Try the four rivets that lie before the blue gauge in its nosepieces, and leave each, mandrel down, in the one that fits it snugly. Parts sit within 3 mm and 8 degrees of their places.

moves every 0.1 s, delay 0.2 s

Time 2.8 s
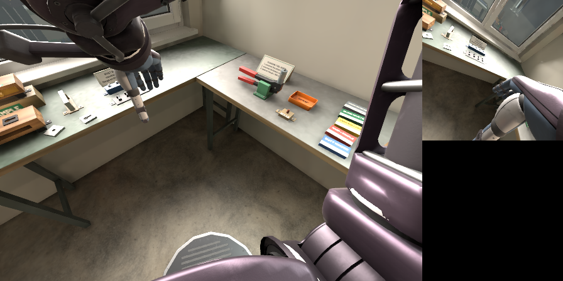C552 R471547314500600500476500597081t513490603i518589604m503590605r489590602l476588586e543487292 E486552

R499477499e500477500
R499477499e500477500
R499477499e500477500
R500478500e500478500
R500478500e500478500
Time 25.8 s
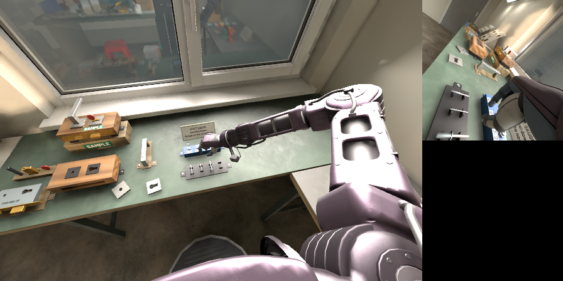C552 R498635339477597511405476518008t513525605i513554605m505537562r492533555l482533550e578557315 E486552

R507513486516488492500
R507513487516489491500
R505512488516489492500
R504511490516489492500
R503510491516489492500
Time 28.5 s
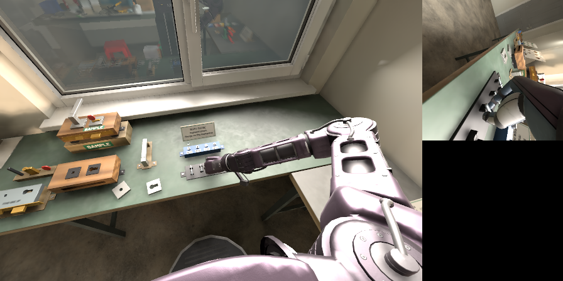C552 R503648331490587549402500480000t512530605i513549606m505537562r492533555l482533550e584572309 E486552

Rt501506497i501493497m500500499r500501499l500500499
Ri501493497m500500497r500500498l500500498
Rt501510498i501492498r500500497
Ri501494498m500500497l501500498
hold
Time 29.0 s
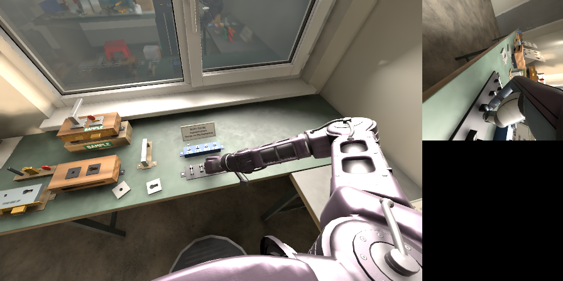C552 R503648331490587549402500480000t512530605i514545606m505537560r492534554l482533548e584572309 E486552

Rm500500498r500501498l500500498
hold
R499497499
R499494499499500501500
R499489501494504503500
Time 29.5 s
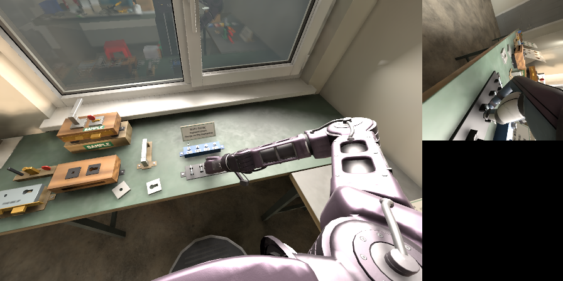C552 R503648331490587549402500480000t512533605i513547606m505537557r492534551l482533546e584572309 E486552

R498486504488508506500
R497483507484511507500
R496484508483511508500
R495484509483511508500
R495486511483511508500
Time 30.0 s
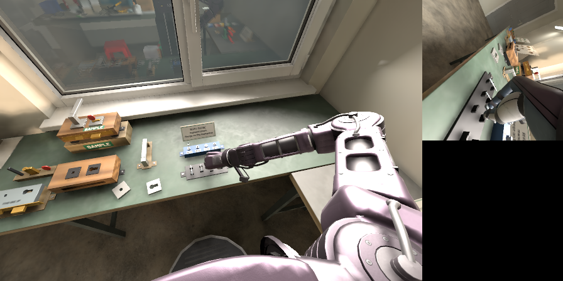C552 R502642332487593536401490491000t512533605i513547606m505537557r492534551l482533546e584565310 E486552

R494487512482511508500
R493488513482511508500
R492489514483512507500
R492490514483512507500
R492491515483512508500
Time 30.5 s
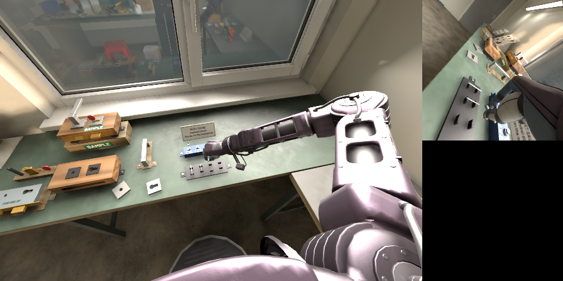C552 R499635337478597508404477517000t512533605i513547606m505537557r492534551l482533546e578555315 E486552

R492492515483511508500e481487509
R492493515483511508500e484493507
R492494514483511507500e488498505
R492494514483511508500e491504504
R492496514483511508500e492509504
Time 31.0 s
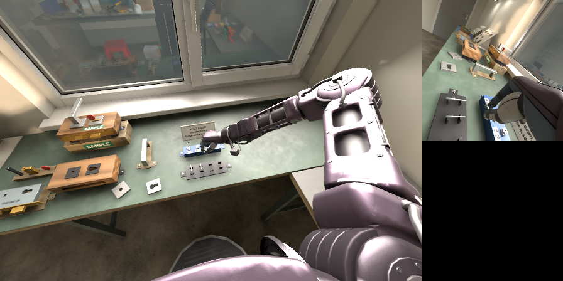C552 R495631344465592486413473542000t512533605i513547606m505537557r492534551l482533546e570549319 E486552

R492498514483511508500e493509504
R492499514483512507500
R493500513483512508500
R494499512483512508500e496513501
R494501511483511508500e500519499
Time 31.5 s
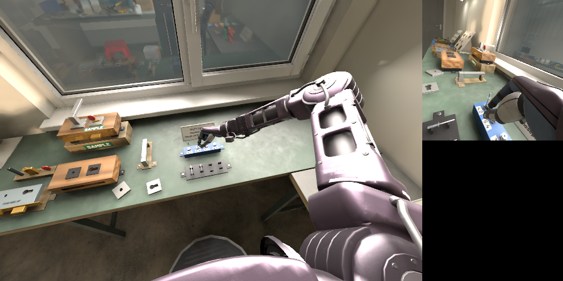C552 R491630351449580469427478564000t512533605i513547606m505537557r492534551l482533546e565553321 E486552

R495502510483511508500
R496502508483512508500
R496503507483512508500e500516498
R497504505483512508500e501517498
R499505504484511507500e501515498
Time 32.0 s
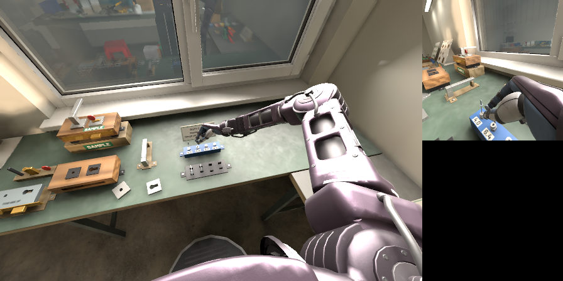C552 R488631355432561459443490581000t512533605i513547606m505537557r492534551l482533546e564561321 E486552

R500504502489507505500
hold
R499499499
hold
hold
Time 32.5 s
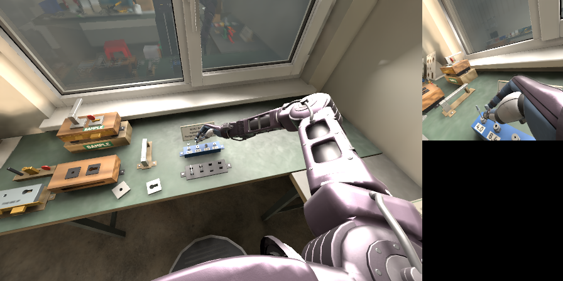C552 R488632357424550458452500587000t512533605i513547606m505537557r492534551l482533546e564565321 E486552

R499500498499500497500
R500501498498500495500
R499501498498500496500
R500502499
R500502499
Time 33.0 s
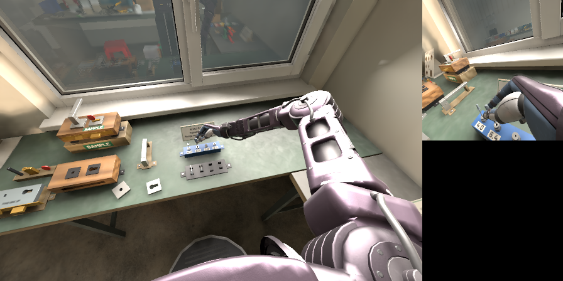C552 R488632356426552457452504587000t512533605i513547606m505537557r492534551l482533546e563563321 E486552

R500502499
R499502499t502508498
R499502499
R499502499
hold
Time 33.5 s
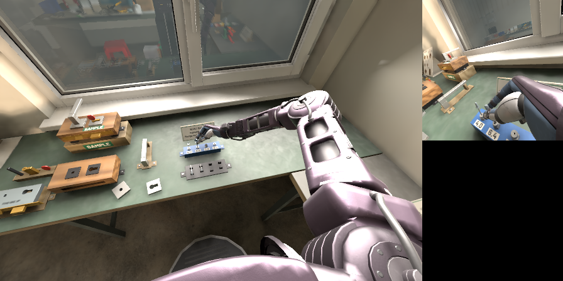C552 R488633357426552457452504587000t512533606i513547606m505537557r492534551l482533546e563564321 E486552

hold
Rt501506498i501494498
Rt500502499i500498499
Rt500499500i500501500
Rt500497500i500503500
Rt500495500i500505500
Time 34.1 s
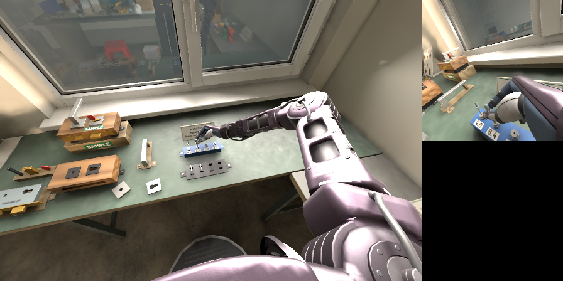C552 R488633357426552457452504587000t513532606i513548606m505537557r492534551l482533546e563564321 E486552

Rt500490499i499510499m500500502r500500502l500500501
Rt500493499i499508499m500499503l500500503
Rt500496499i499503499m500500504
Ri500499500m500500503r500500502l501499502
Rt500501500l501500501
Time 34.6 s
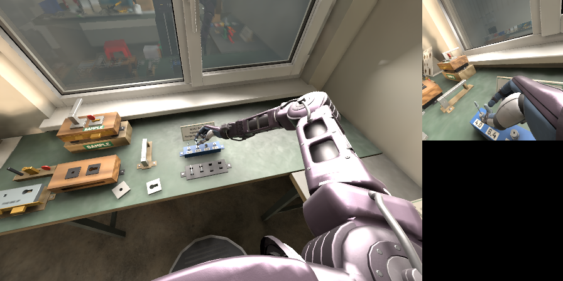C552 R488634357426552457452504587010t513523605i513556605m505536560r492534553l482533548e563564321 E486552

Ri500498500r500500502l501500501
Rm500500501l500500501
R500498499
R503494501
R506489502501499500500e509493497
R507486501506495497500r500499501e511490497
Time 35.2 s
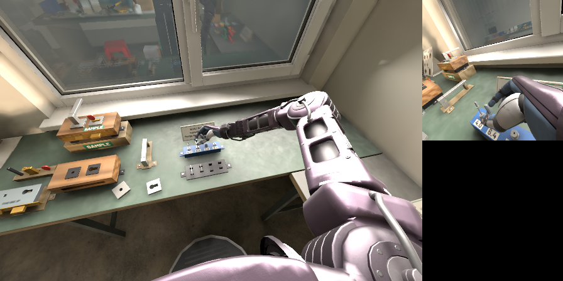C552 R488633357426552457452504587008t513524605i513554605m506536562r492534555l482533550e563564321 E486552

R506485499512492494500e509487499
R505487496517489493500e506484500
R504489494518488493500
R503493493517488493500
R502495493517488492500
